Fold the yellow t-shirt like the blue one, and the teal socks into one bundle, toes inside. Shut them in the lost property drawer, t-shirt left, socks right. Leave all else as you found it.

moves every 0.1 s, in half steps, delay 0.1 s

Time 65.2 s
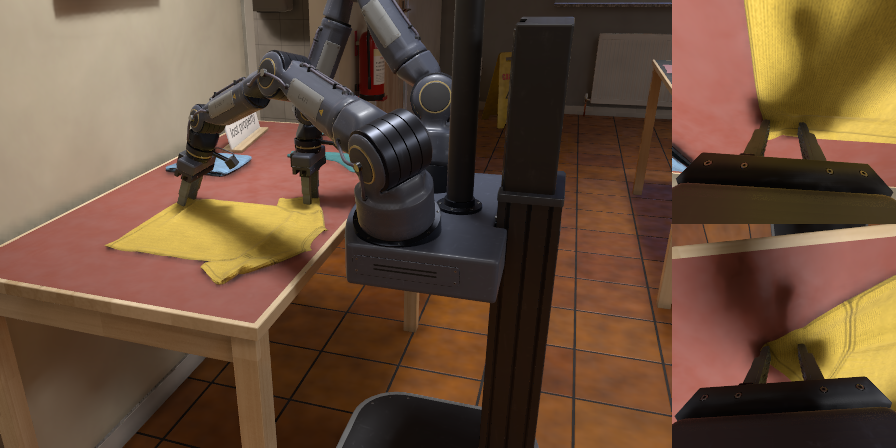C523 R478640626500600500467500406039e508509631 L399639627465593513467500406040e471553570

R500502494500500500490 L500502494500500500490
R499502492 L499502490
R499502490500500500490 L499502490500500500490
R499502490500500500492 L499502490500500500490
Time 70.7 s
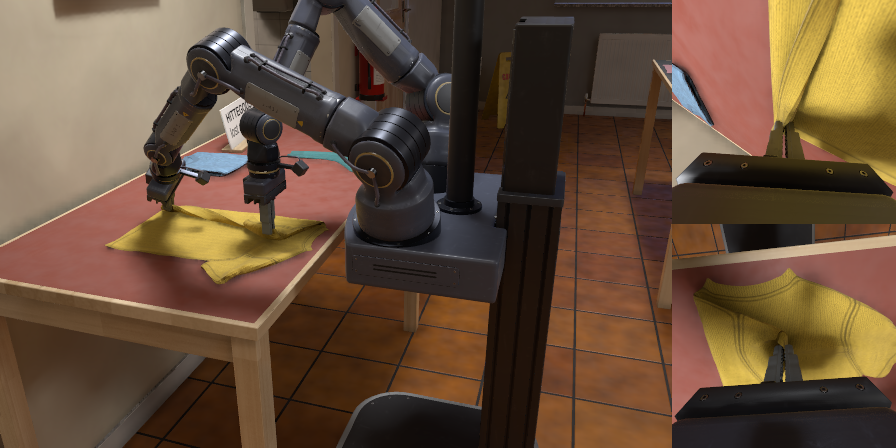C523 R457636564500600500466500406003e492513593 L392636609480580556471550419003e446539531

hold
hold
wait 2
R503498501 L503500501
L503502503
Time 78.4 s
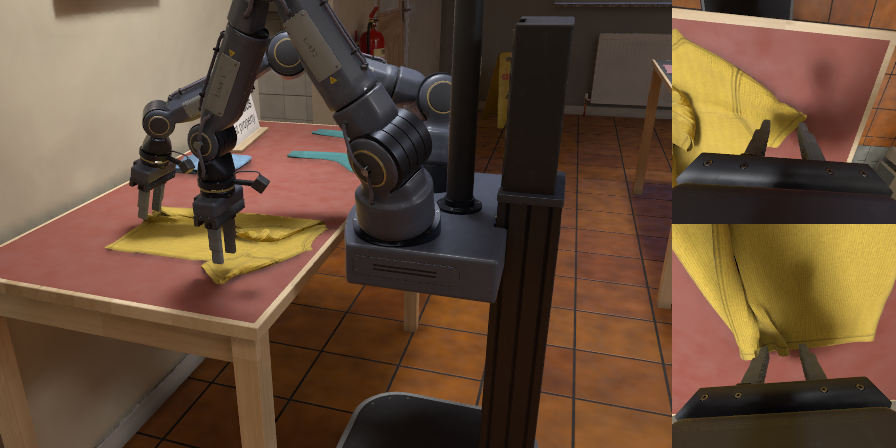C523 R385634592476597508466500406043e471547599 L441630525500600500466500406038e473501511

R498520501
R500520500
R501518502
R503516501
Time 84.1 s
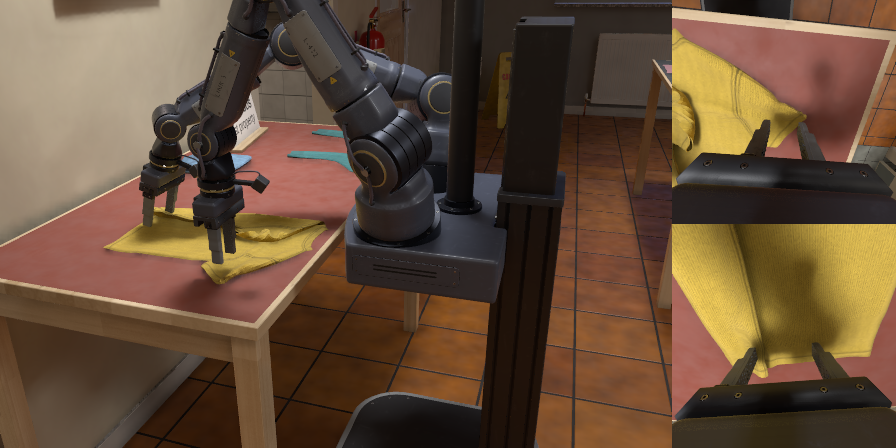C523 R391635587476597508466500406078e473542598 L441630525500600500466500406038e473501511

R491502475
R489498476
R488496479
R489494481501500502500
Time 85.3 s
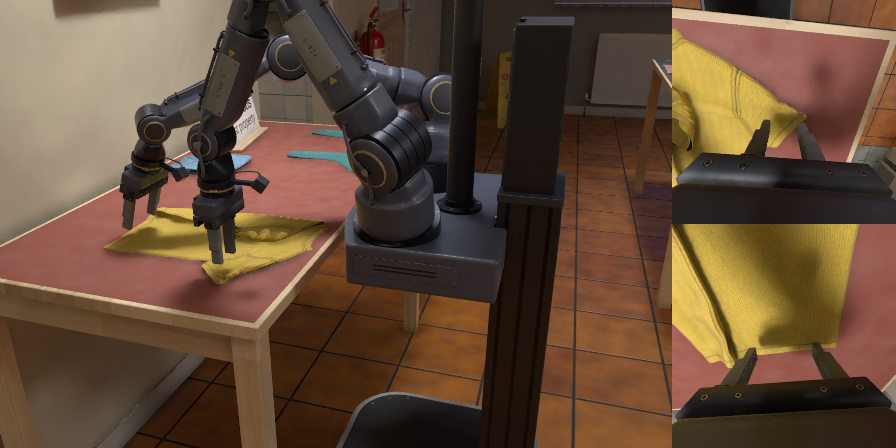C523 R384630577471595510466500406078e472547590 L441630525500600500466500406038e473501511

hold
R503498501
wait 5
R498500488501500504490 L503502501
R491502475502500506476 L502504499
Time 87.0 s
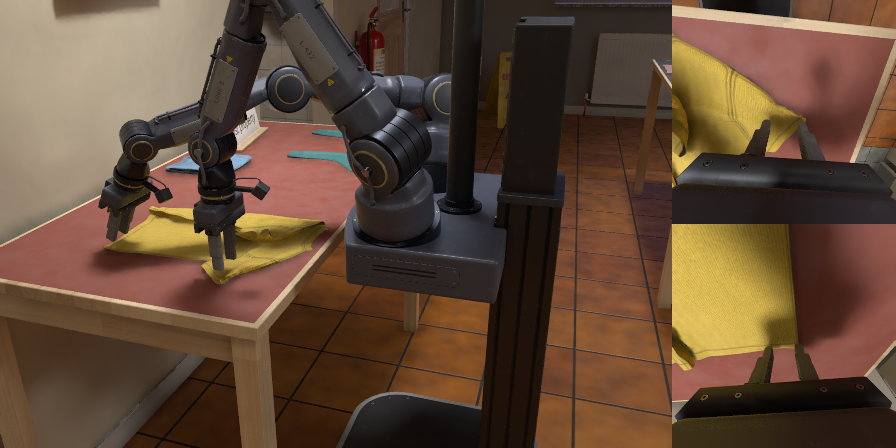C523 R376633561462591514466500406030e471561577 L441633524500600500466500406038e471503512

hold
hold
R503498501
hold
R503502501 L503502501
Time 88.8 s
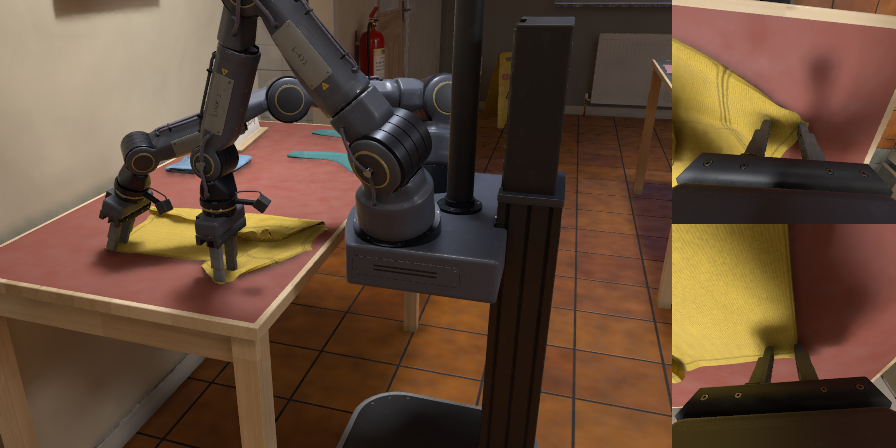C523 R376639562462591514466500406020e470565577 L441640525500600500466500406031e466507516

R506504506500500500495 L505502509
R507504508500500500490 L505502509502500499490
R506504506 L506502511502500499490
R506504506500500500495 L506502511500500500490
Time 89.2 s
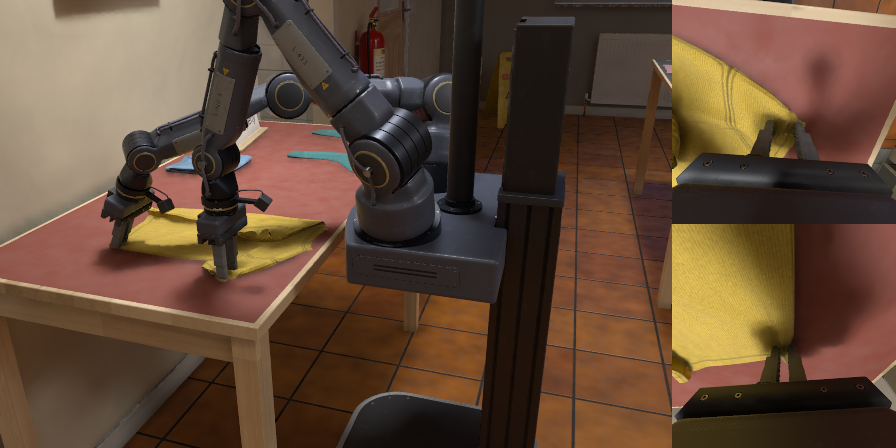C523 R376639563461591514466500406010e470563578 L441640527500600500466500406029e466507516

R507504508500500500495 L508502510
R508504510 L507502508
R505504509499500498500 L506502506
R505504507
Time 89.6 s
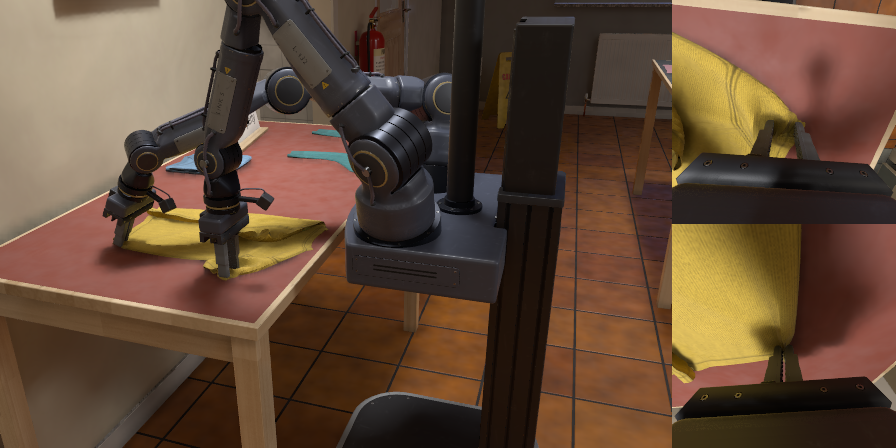C523 R376639564461591514466500406003e470561579 L442640528500600500466500406029e467507518

hold
L503502501502500499490
L503502501500500500490
L503502501500500500490
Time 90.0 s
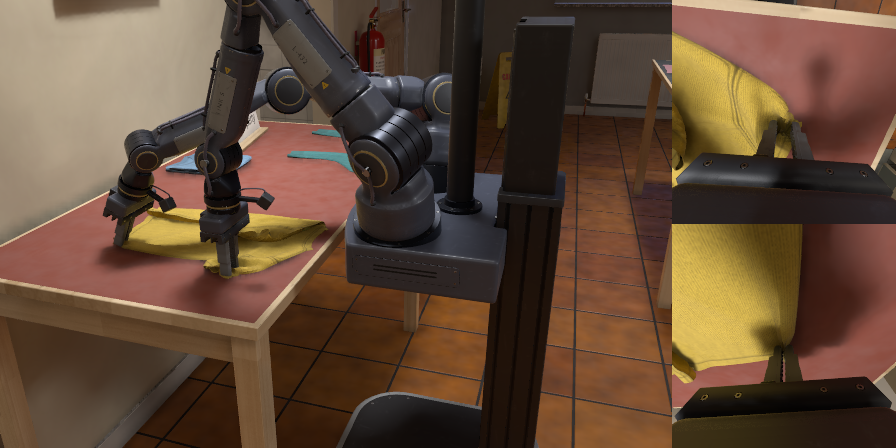C523 R376639564461591514466500406003e470561579 L442640528500600500466500406019e466507518

hold
hold
L503502501500500500495
hold
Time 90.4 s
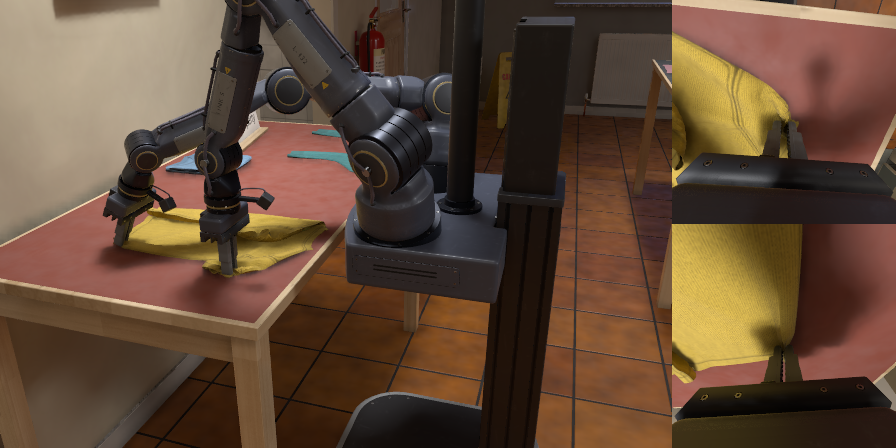C523 R376639564461591514466500406003e470561579 L442640528500600500466500406003e467507518

hold
hold
R506498504498500501500 L504490505
R506492506494500502500 L506478511500500500490
R507486508492500503500 L508468516
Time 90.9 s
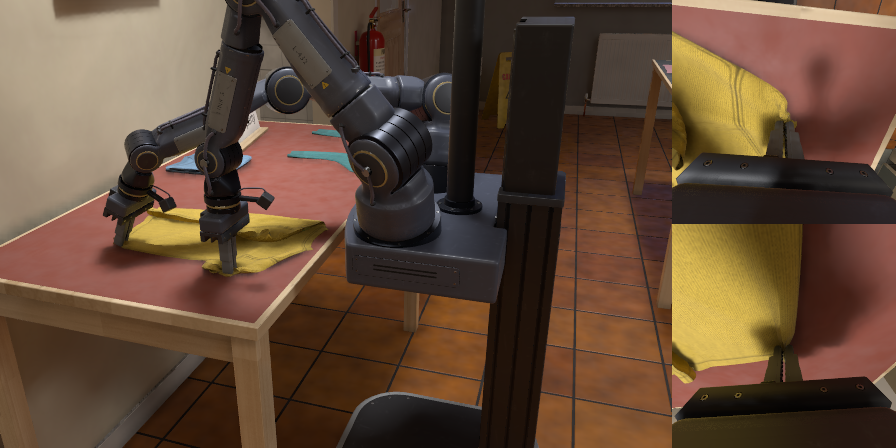C523 R377639565461591513467499406003e470558580 L442639529500600500466500406002e468506518

R505482509494500502500 L509466518
R505482509494500502500 L511466519
R505484509494500502500 L509466520
R506484511492500503500 L510464522
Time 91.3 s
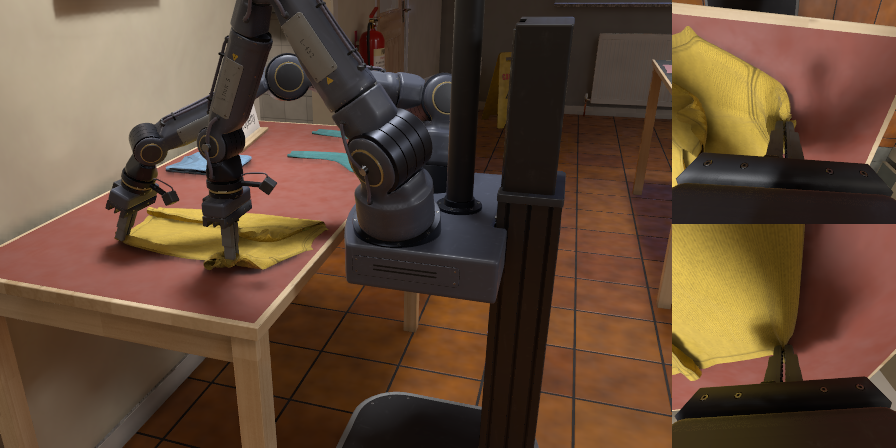C523 R377636566460591509466494406003e471553583 L444632533500600500466500406002e475502518

R506486511492500503500 L509466525
R507486513492500503500 L512468528
R507486513494500502500 L511470530
R507486513494500502500 L511470530
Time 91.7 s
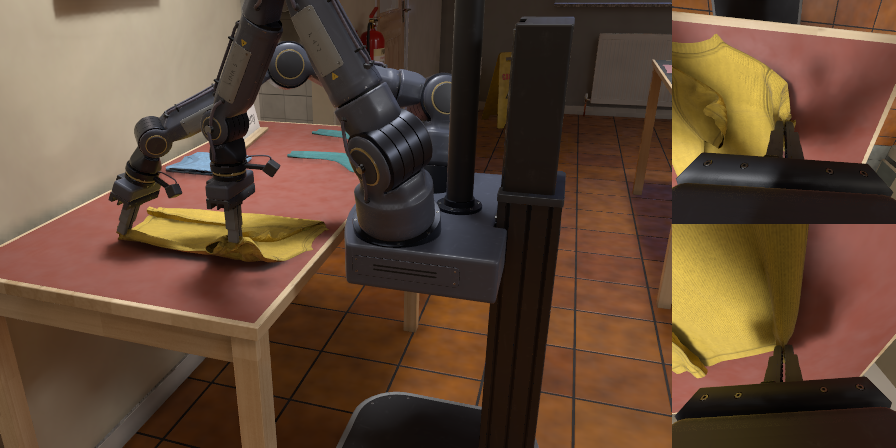C523 R378633569458591504467488406003e472548587 L445624539500600500466500406002e480498518

R507486513494500502500 L513472531
R507488514492500503500 L514476533
R507490514492500503500 L512480534
R507492514494500502500 L512482534
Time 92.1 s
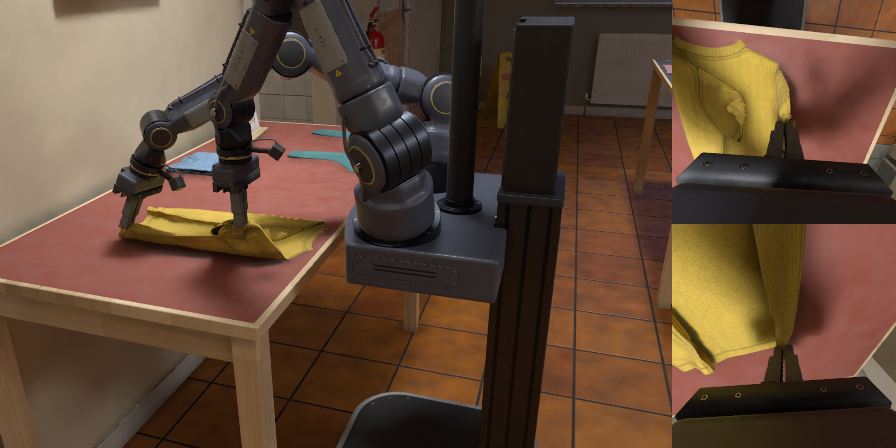C523 R379631571457590500467484407003e473543592 L447620544500600500466500406002e485496519

R507492514494500502500 L514484535502500499500
R507492514494500502500 L514488535
R507494514494500502500 L514492535
R507496514492500503500 L514496535
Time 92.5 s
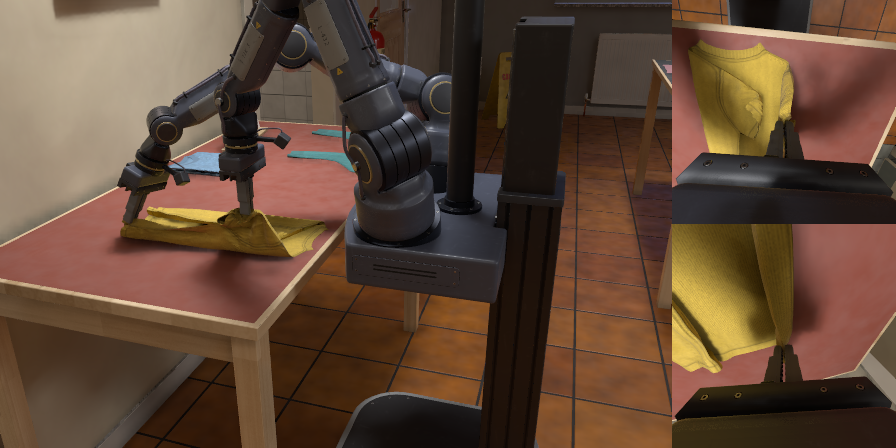C523 R380629574455589496467480408003e474540596 L450617552500600500466500406002e487496521

R507498514492500503500 L514498533
R507498514494500502500 L512502534e507506532
R507500514494500502500 L513506536e506508534
R507502513494500502500 L514508533e502510531
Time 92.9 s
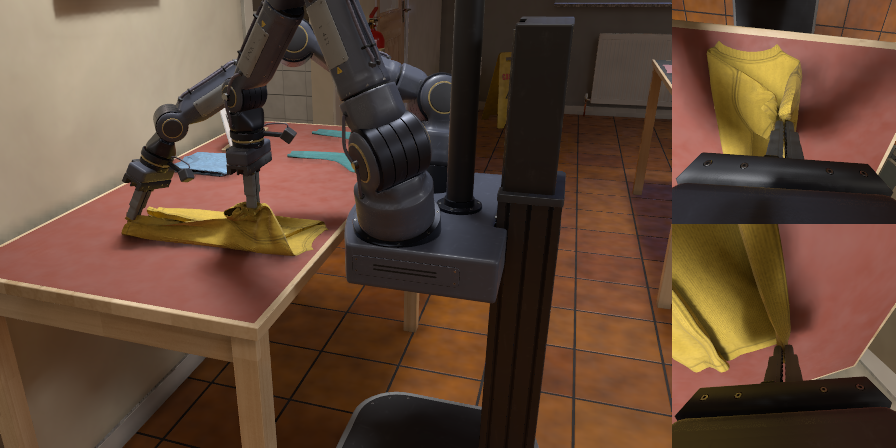C523 R381629577454588492467474409003e474539601 L453617560500600500466500406002e489497527

R505502513492500503500 L514510533e499510528
R507504513492500503500 L513514531e495512529
R507504514494500502500 L513518531e495514529
R507506513494500502500 L513520530e494516530
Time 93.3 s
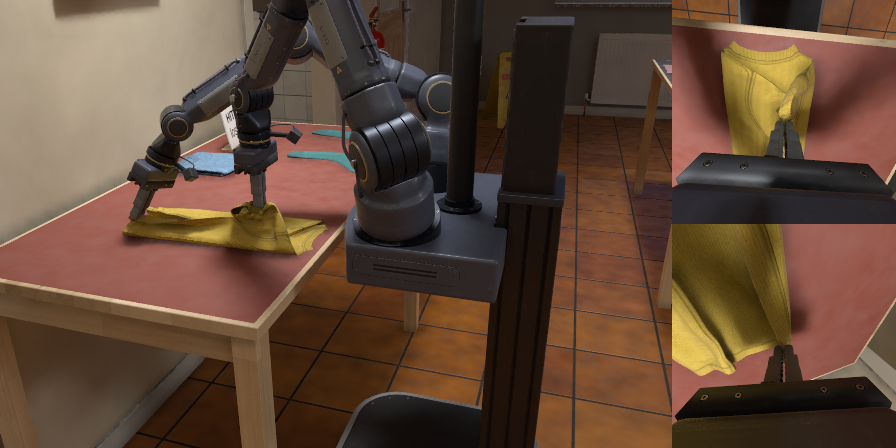C523 R382630580453587487468470410003e475538606 L455620567500600500466500406002e489499533

R506506511495500504500 L510522528
R506508511494500502500 L509522526
R505508509492500503500 L511524526
R505508509492500503500 L511524524
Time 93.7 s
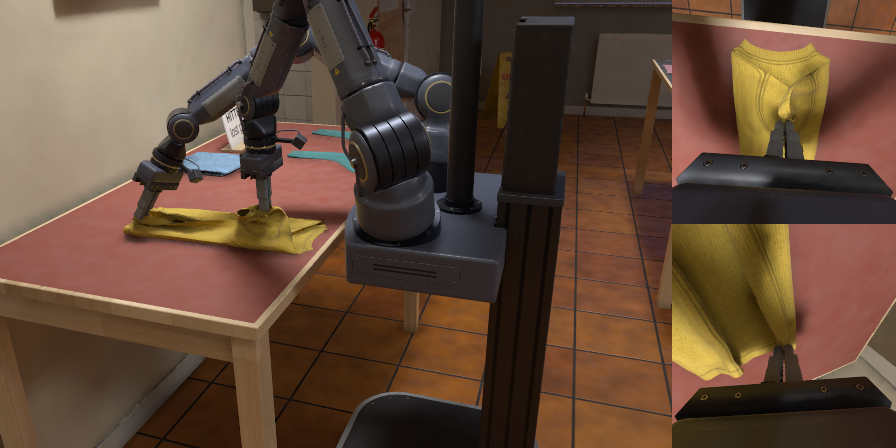C523 R383632582451586484468466412003e475539610 L457625572500600500466500406002e488503540

R505508509494500502500 L509526520
R505508509494500502500 L509526518
R504508505492500503500 L508524516
R504506505492500503500 L507522514
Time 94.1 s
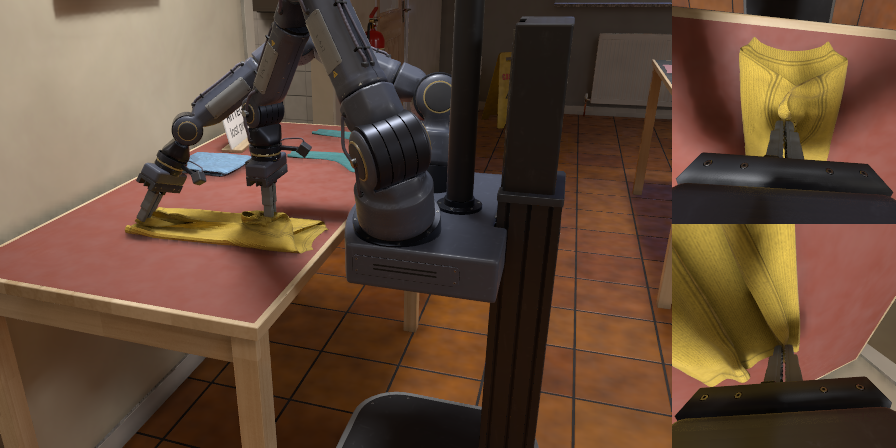C523 R384634584450584479469460414003e475540615 L458631577500600500466500406002e487506545

R504506505494500502500 L506518511
L504512505
hold
L502498499
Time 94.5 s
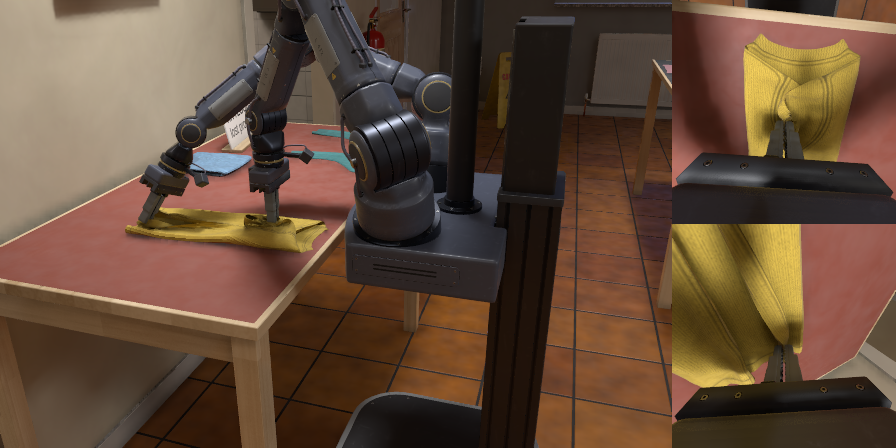C523 R384635585449583477469458415003e475541617 L459634578500600500466500406002e486508548

hold
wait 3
R501500497
hold
hold
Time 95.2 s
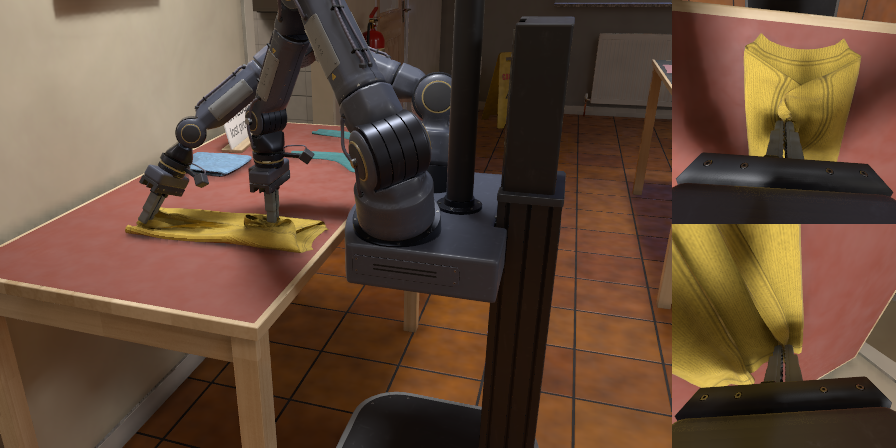C523 R384635585449583477469458415003e475542617 L459634579500600500466500406002e486508548

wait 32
L501498496
R501498497 L499496492
R501498496 L496494489
L498496488
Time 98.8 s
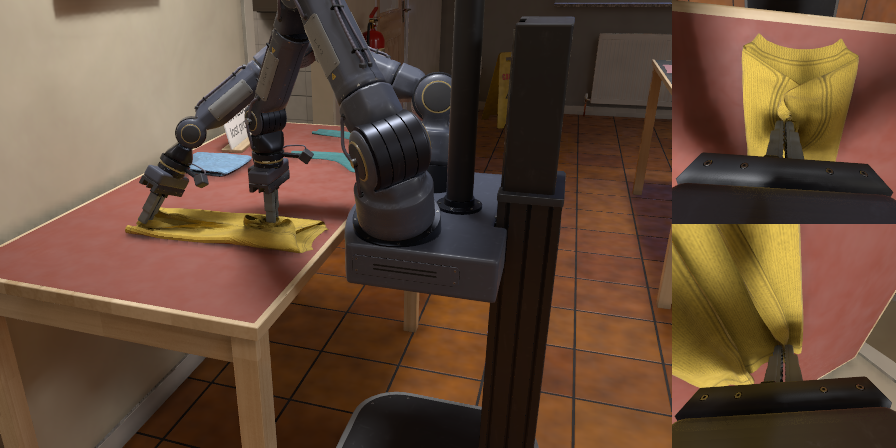C523 R384635585449583477469458415003e475542617 L458633577500600500466500406002e486508546

R501500496 L497498486
L497500486
R501498496 L497502486
L498502488
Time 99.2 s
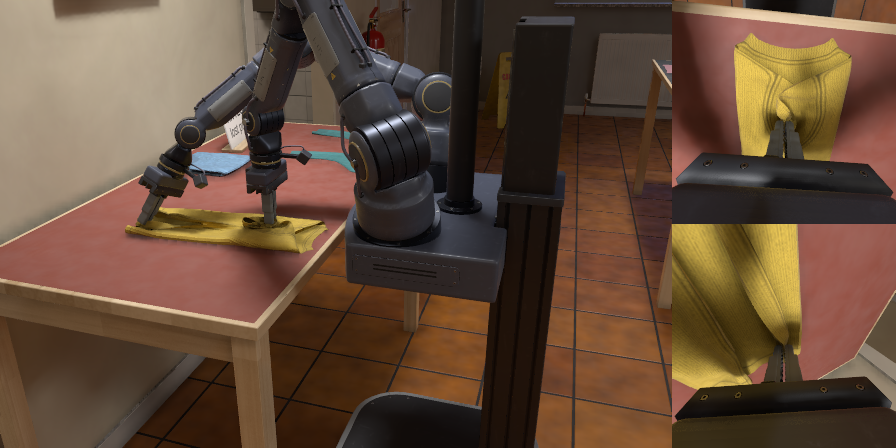C523 R383635584449583477469458415003e475542616 L458634574500600500466500406002e485507545

R501500496 L496504489
L497504491
hold
hold
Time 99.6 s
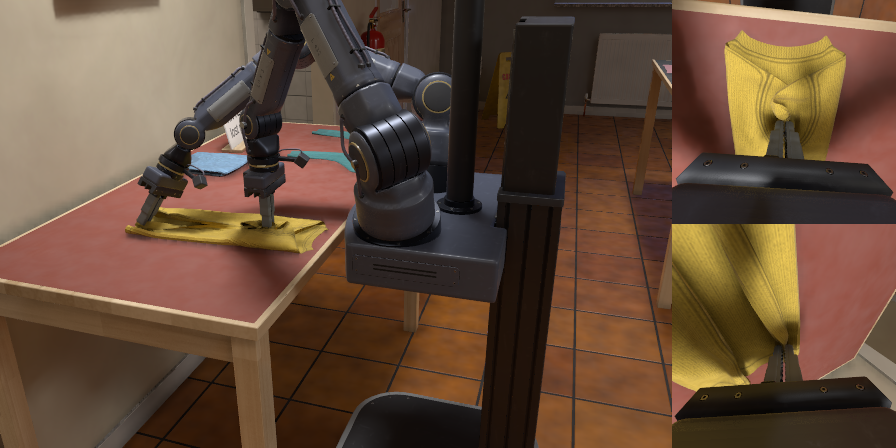C523 R383636584449583477469458415003e475542616 L457634573500600500466500406002e484507545

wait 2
R503498501 L505498507
R503498503 L507498514
R503498503 L509498520
R503498503500500500515 L509498518500500500515
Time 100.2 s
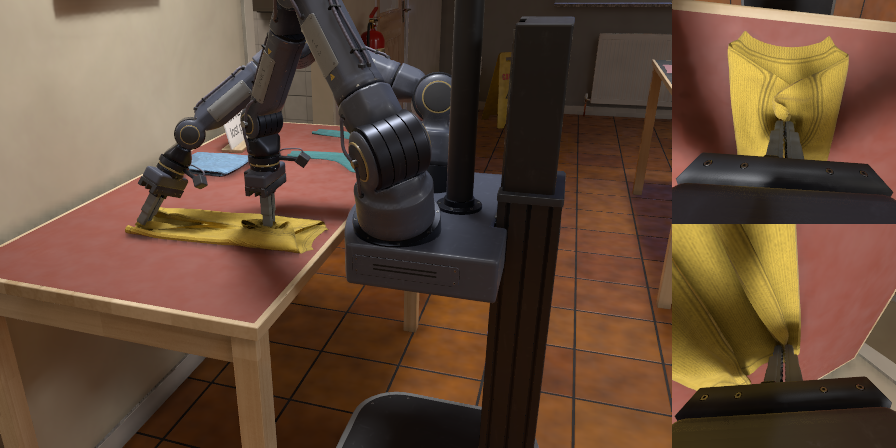C523 R383636584449583477469458415003e475542616 L458634576500600500466500406002e485508546

R504498505 L507498514
R505498507500500500519 L506498511500500500521
R503498508 L505500509
R503498508 L505500507
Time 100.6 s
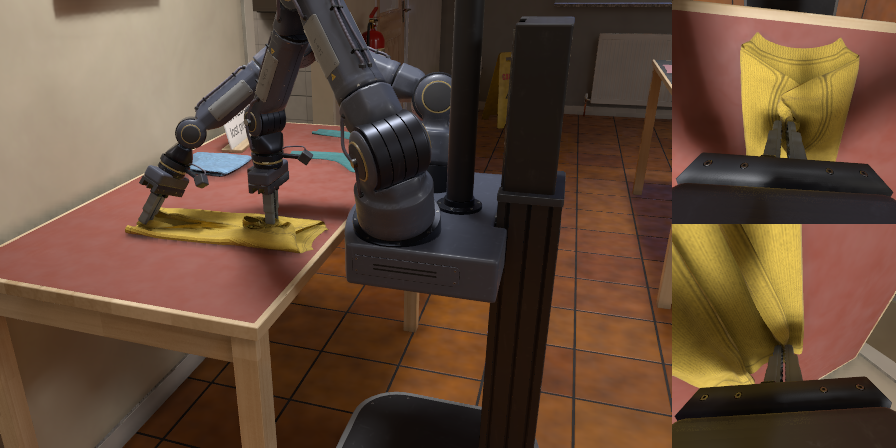C523 R384636586449583477469458415013e475542617 L459634578500600500466500406023e486508548

R505496507 L505498507
R505496509 L505496509
R507494513 L507496513
R509492518 L508496516
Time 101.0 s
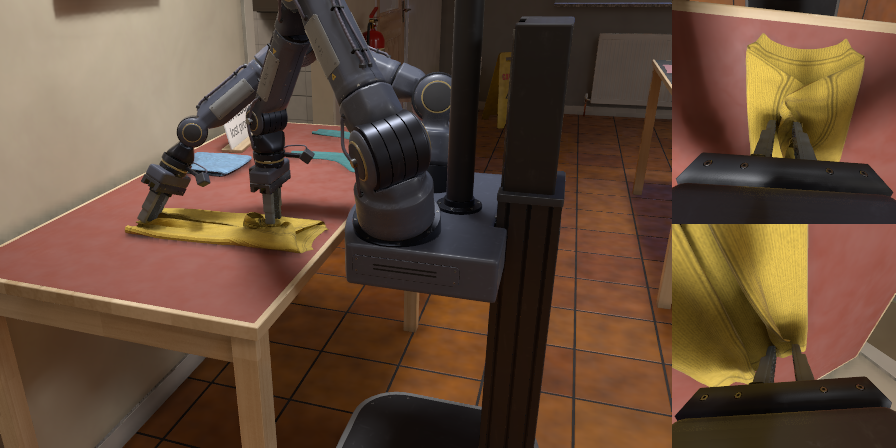C523 R384635587449583477469458415022e476541619 L459634580500600500466500406023e487509548

R511488524 L509494518
R513482525 L509488520
R515470524 L508472516
R518462528499498498500 L506460511
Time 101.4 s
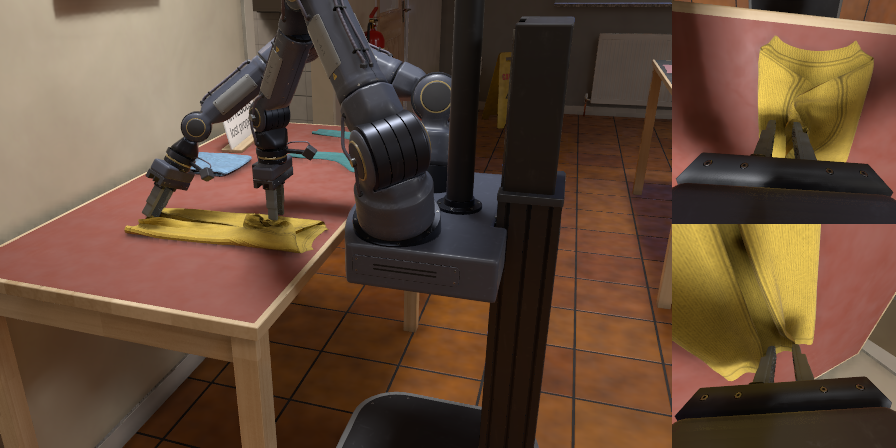C523 R387632593449583477469458415022e479538623 L461631584500600500466500406023e489508549

R525464534503492497500e525484542 L504462494500508500500
R533470539505488496500 L500470481500516500500
R538474542508484497500 L499474473500520500500
R542472542509484497500 L500476470500522500500
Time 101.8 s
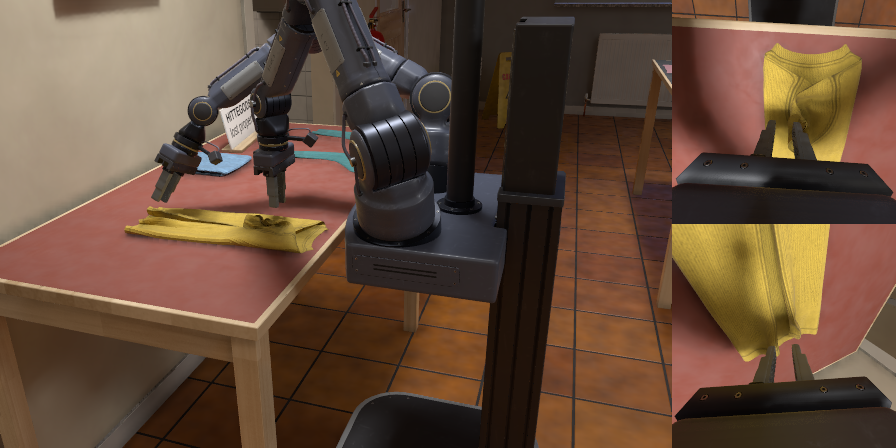C523 R392626600452585476474460412022e485533632 L461625583500600500460500409023e490504543

R547474543511482496500 L501482468500524500500
R549476538511480496500 L500490464501526502503
R553486530511478494500 L501494460503526501500
R555492519511474494504 L499498456504528501506
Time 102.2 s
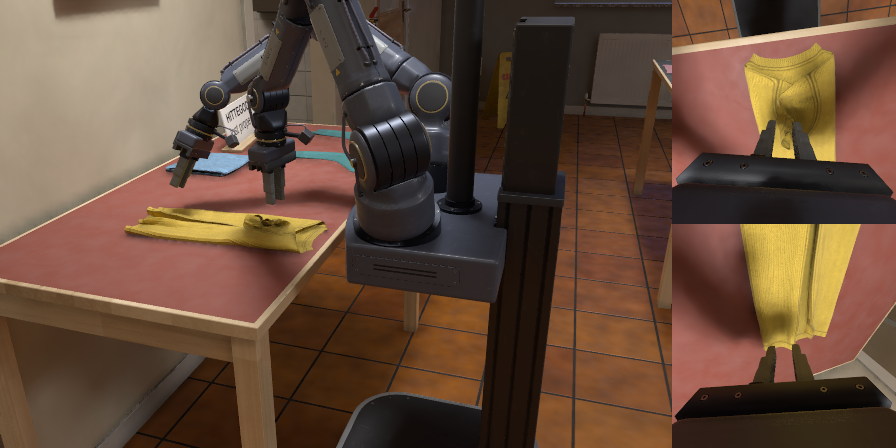C523 R402621609457587477485468406022e493528639 L461622576500600501444500417023e489500536

R557496512511472496500 L498498452504530501500
R561498510511472496506 L499498449504532501503
R568498508511470496500 L500498447504532499500
R570498505511468496509 L500500445504532501500
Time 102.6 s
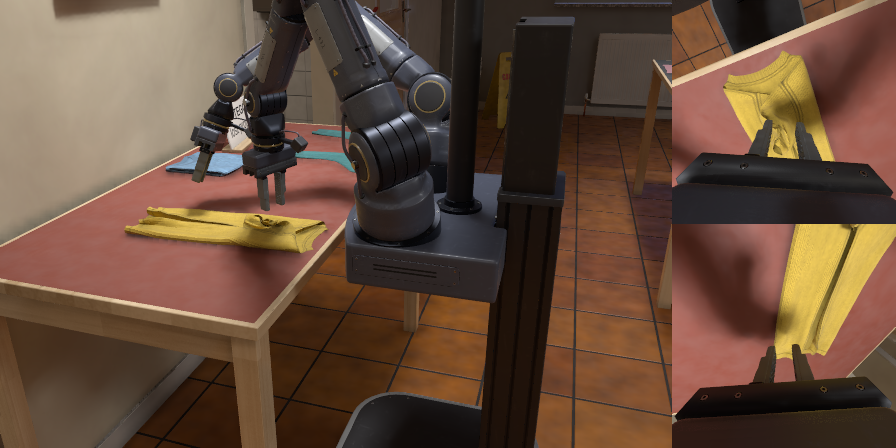C523 R416620612466591476506477403028e499524643 L461622564501600504425503434032e485498525

R573498504513466495500 L500500445504534501500
R575498501513468495503 L502498451504534501505
R577500501513468495500 L504498456504534501500
R576500499513468495503 L505500460504534501500
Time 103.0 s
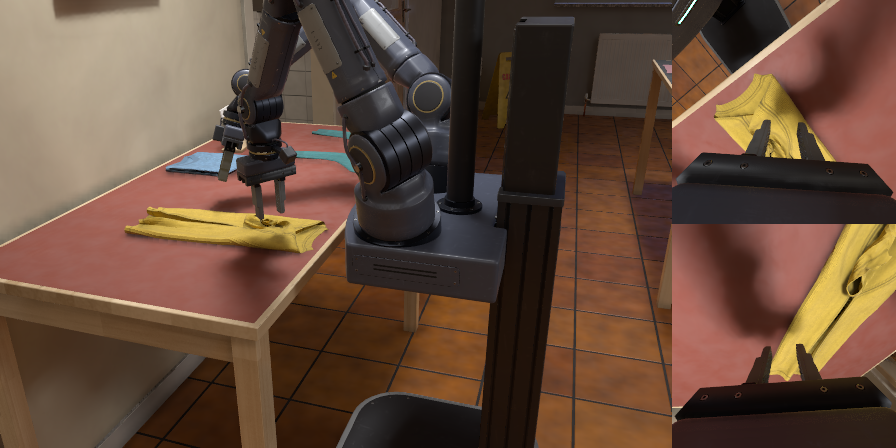C523 R430620613473594478527485405034e507519646 L460622555502600507412505452037e483497514

R575498495513468495500 L506500470504534501500
R576498494513466495503 L507500476504534501500
R576500492513466495500 L509500484504534501500
R571500490511468496500 L509502490505532502503
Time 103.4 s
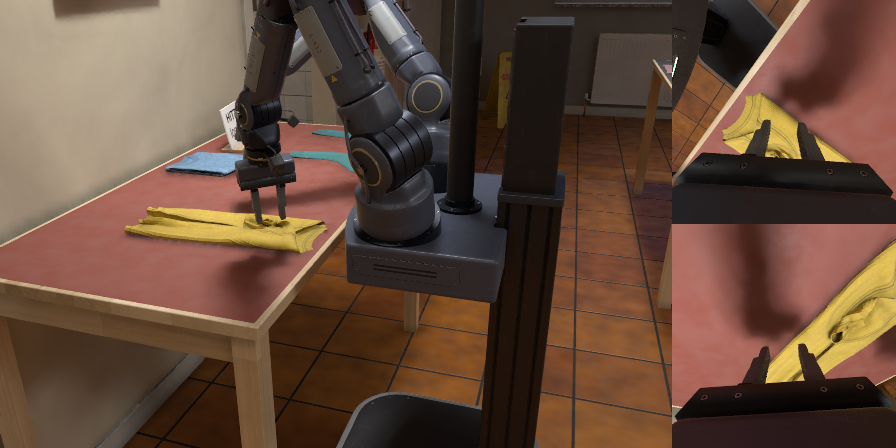C523 R445620612481596481549493413040e514514646 L462622549503599510403506476037e481497507

R566500483508466497500 L510504492505532502500
R565502479506466498500e522492507 L510506492505532502500
R561506474504466499500 L510506492505530502500
R559508469504468501500 L510508492506528504500
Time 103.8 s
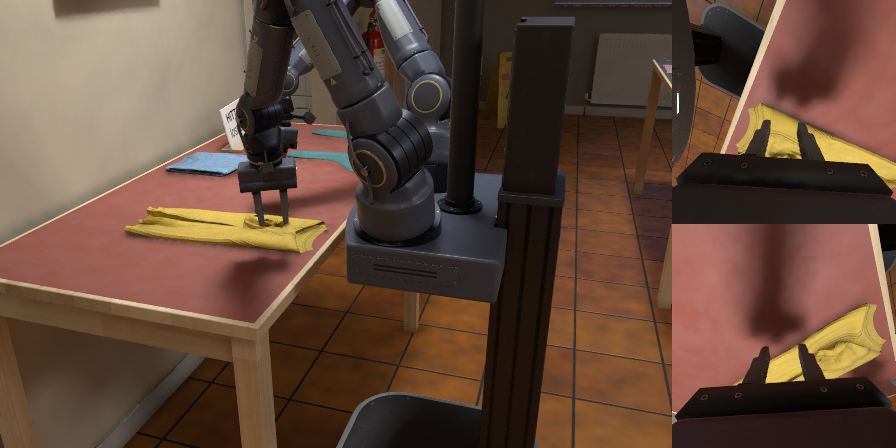C523 R461621608487598483571497429040e519511646 L464623547505599513400504502040e479498504

R555510464503470501500 L509508495503528503500
R552510461502470499500 L509508495503526503500
R547510460502470499500 L508510497503524503500
R546510461503474501500 L509508497503522503500
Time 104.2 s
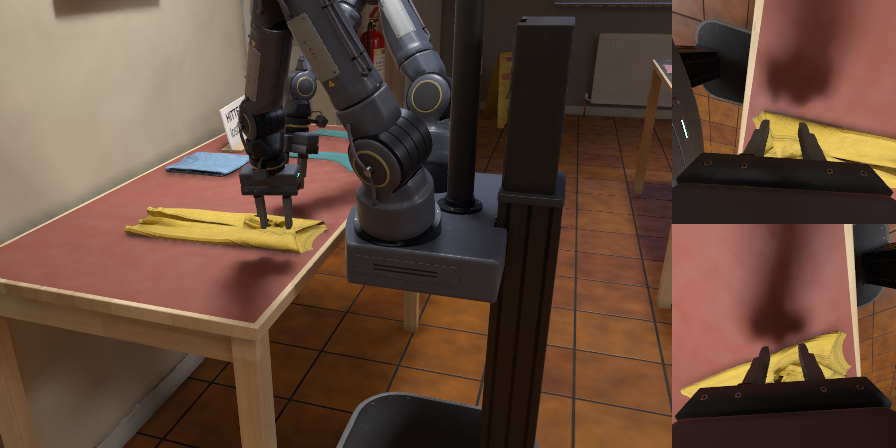C523 R471623600491598482584498446040e519510644 L465625547505599515402502522040e477499502

R544512461504476501500 L508508497503520501500
R538510463503478501500 L506506498503518501500
R534510465502478499500 L504504499503510501500
R531508468502482499500
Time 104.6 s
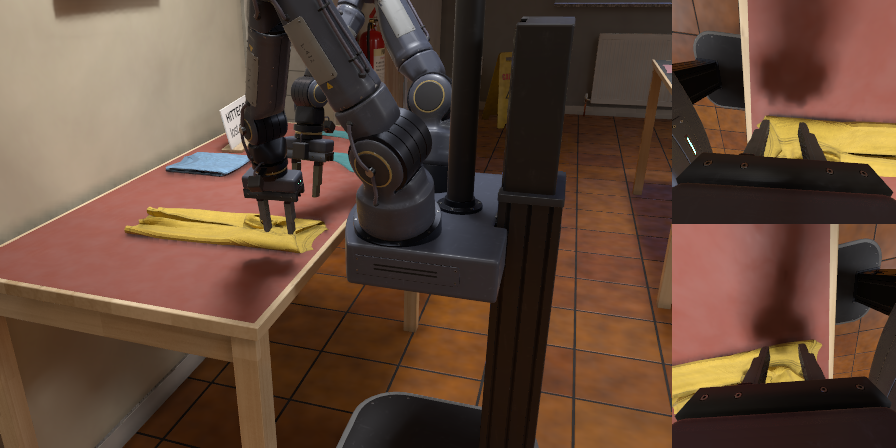C523 R479626593493598483592500460040e516509641 L466627546506599516406500533040e475500502

R521504480502490499500
R508500493500496500500
hold
R502500499
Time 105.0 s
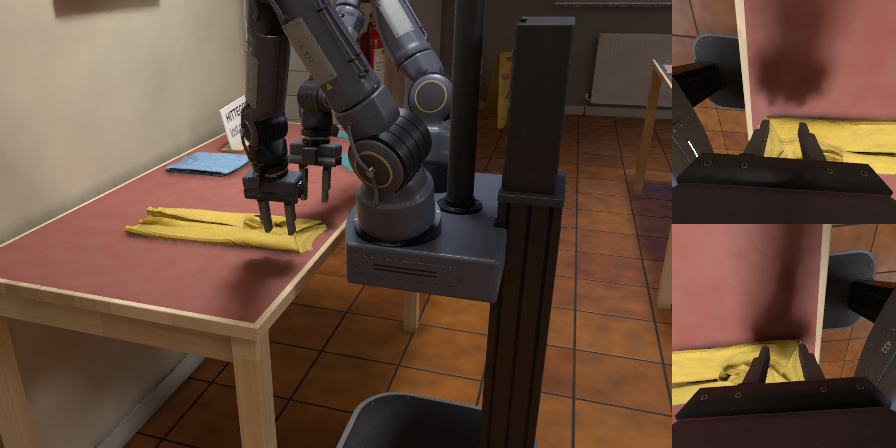C523 R482626590494598484594500466040e515508639 L466627546506598516406500533040e475500501

R501500497 L503500501
R499504492 L505504507
R495508487502500499500 L505508513
R492514484 L505512520498500501500
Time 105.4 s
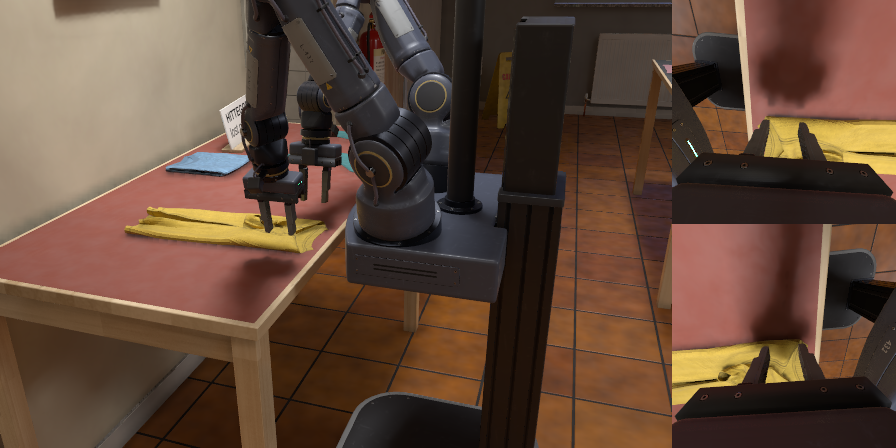C523 R482627589495598484594500466040e513509638 L467627547506599516406500533040e474500504

R491516482502500499500 L505516520496500501500
R494520483502500499500 L507518519
R495520485504500501500 L508520516498500501500
R496522489 L507522513498500501500
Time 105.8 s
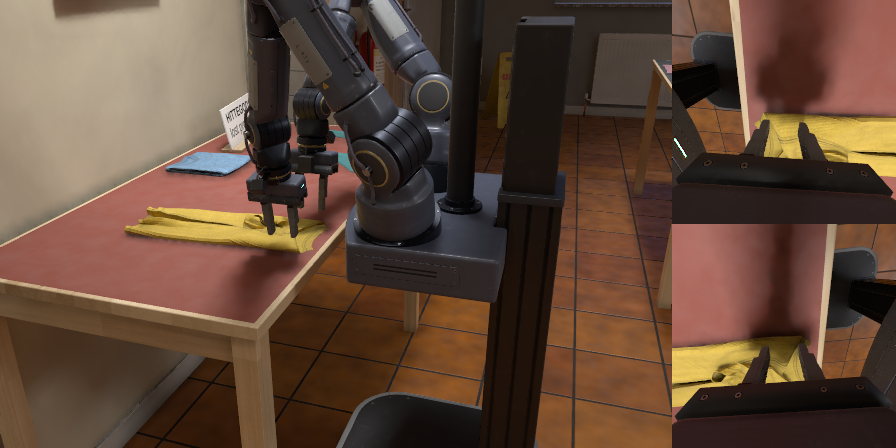C523 R480631585495599485594499466040e506511634 L467631551505599514406500533040e472502512

R497522492502500499500 L503524508
R501524496 L501524504
R501522497e478516493 L503524501
R502520499e481514494 L503520501
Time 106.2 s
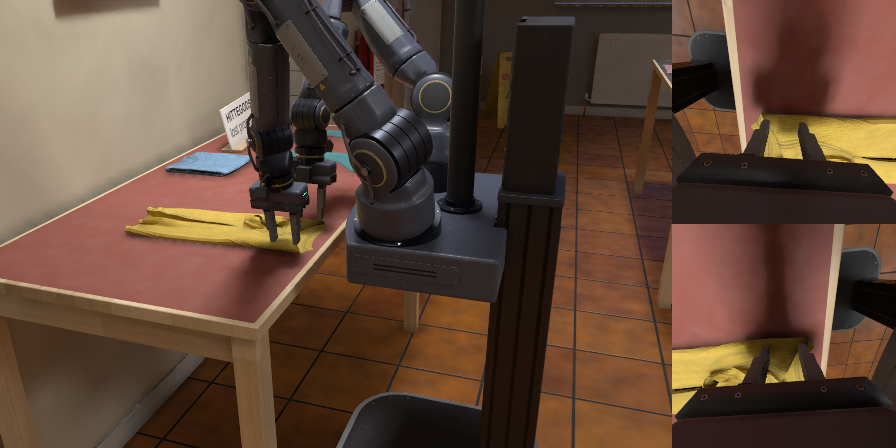C523 R479636584496599487594500466040e500514631 L468636553505599513406500533040e469505518

R501518497e483512493 L503518501498500501497
R501510497 L502510499498500501496
L502504499501500502509
L501500497500500500490
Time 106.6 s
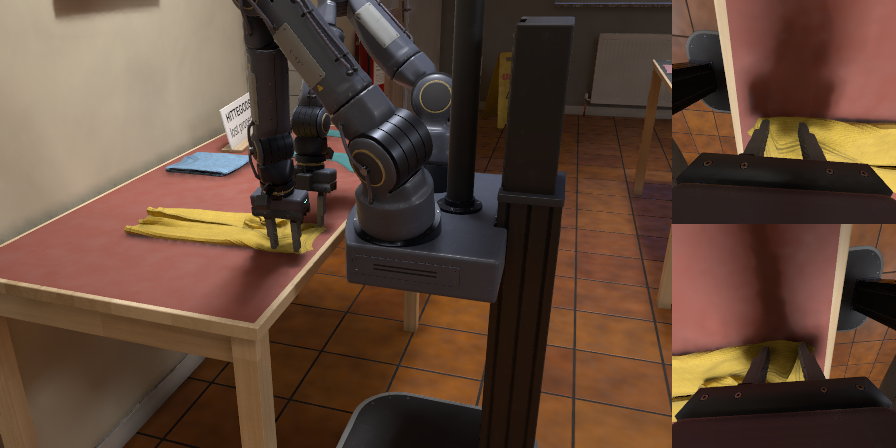C523 R479639584495599487594500466040e498515630 L468639553505599513406500533040e469507522

L501500497500500500503
hold
hold
hold
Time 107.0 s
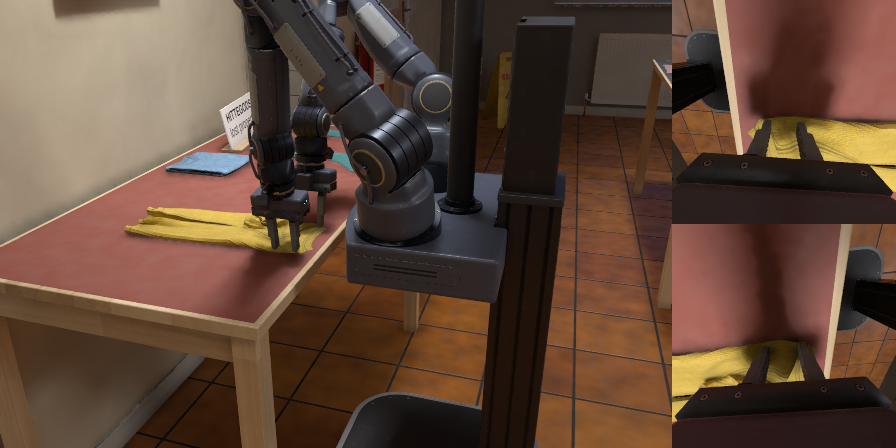C523 R479639584495599487594500466040e498515630 L468639553504599513406500533035e469507522

hold
L502500499
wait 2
L502502499
R500502500500500500490 L502504499500500500493
R498504501500500500490 L500502500
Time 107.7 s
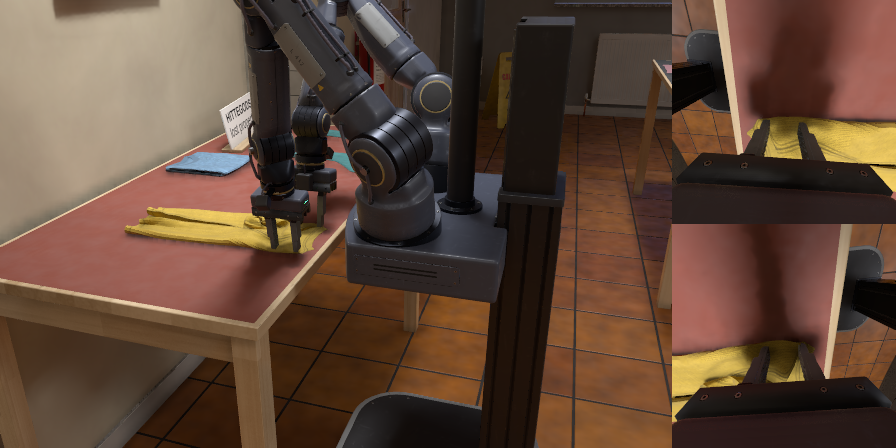C523 R479639584495599487594500466040e498515630 L468639553504599513406500533039e469507522

R499502503 L498502501500500500490
R497502503 L496504501
R494502502500500500490 L496502499499500498490
R496502501500500500490 L496502499499500498490
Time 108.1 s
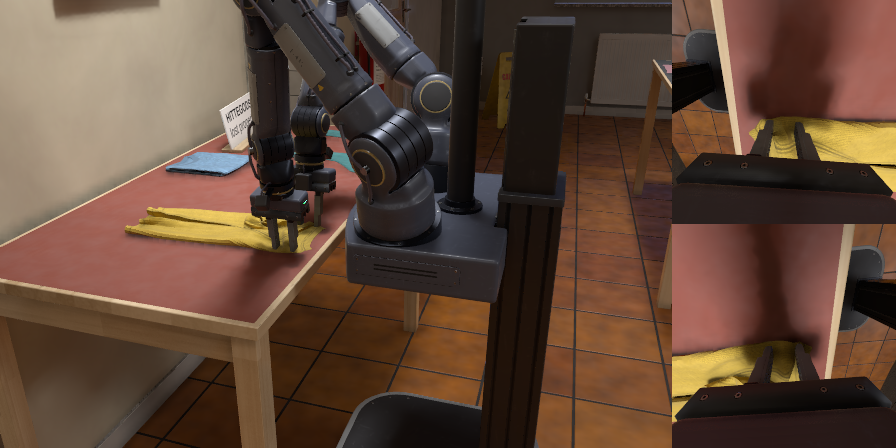C523 R478639584495599487594500466030e498515630 L467639553504599513406500533023e468507521

R496502501500500500490 L496504501500500500497
R497502503500500500490 L496502501
R495502504 L496502501500500500493
R497502503502500499490 L496504501
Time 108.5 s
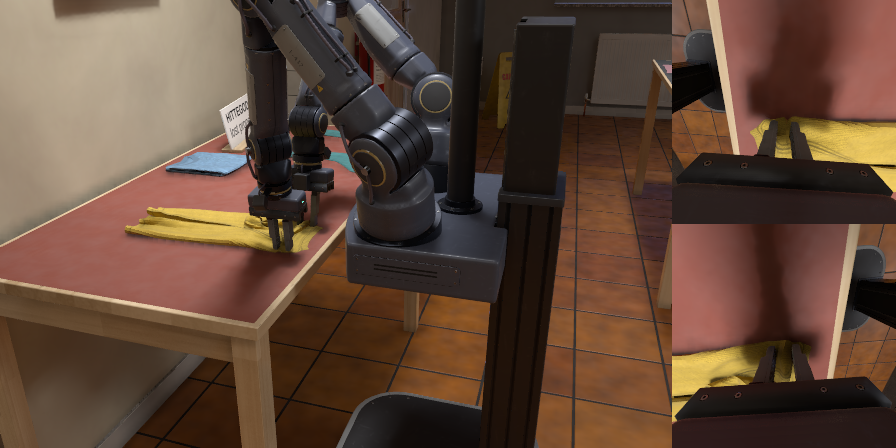C523 R477639584495599486594500467021e498516631 L466639554504599513406500533011e467507521

R496502501502500499490 L496502501500500500494
R496502501500500500494 L494502502500500500494
R494502502500500500494 L494502502
hold
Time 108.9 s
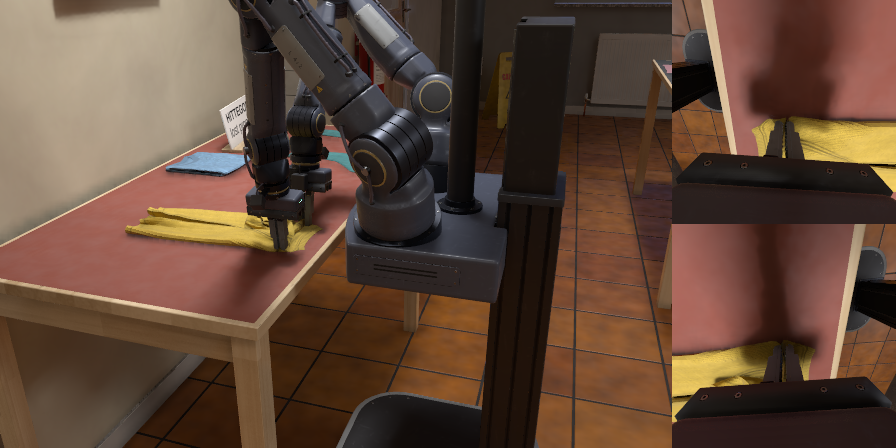C523 R476639585495599487594500467004e498516631 L465639554505599513406500533003e467508520

L497504499
hold
hold
hold
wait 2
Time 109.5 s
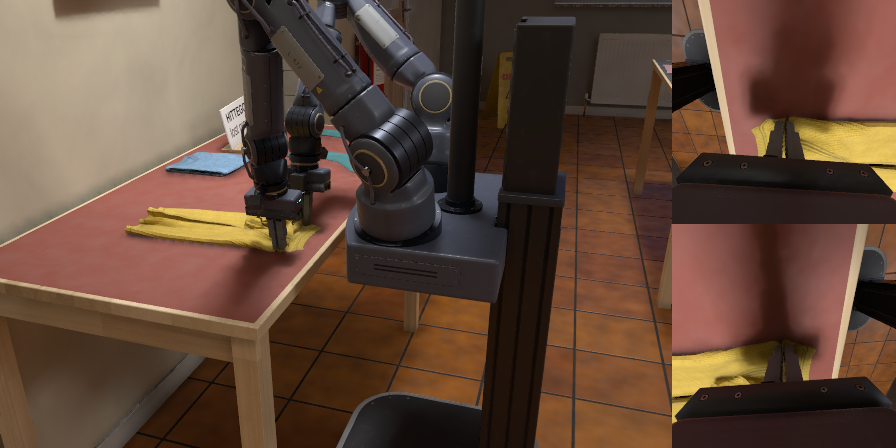C523 R476639585495599487594500467004e498516632 L465639554505599513406500533003e467508520

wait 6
R498500501 L500500500
R494488502499500498500 L494488500
R489476504 L488476502499500498500
R485468505499500498500 L485466505499502496500
R485464505499500496500 L485464505
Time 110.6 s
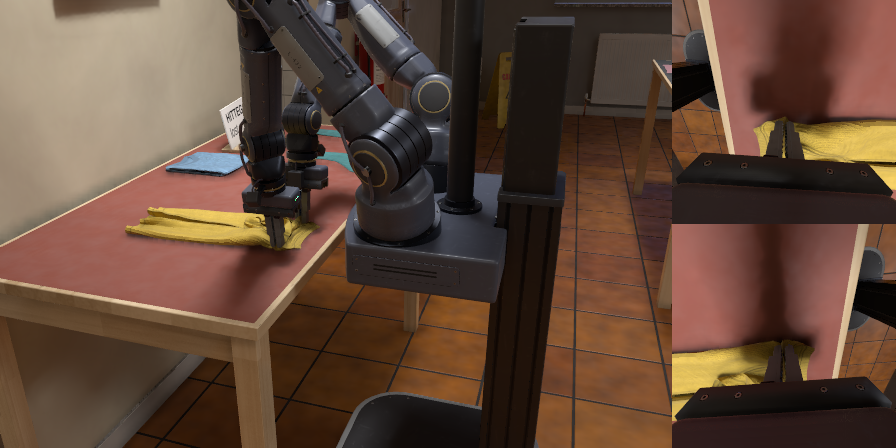C523 R473635586497599487594499467004e501516635 L462635555506599512406502534003e467506515

R483464506 L480464505499500498500
R479464505497500499500 L479464505499500496500
R477464506499500498500 L477464506
R475464507499500496500 L475464507499500496500
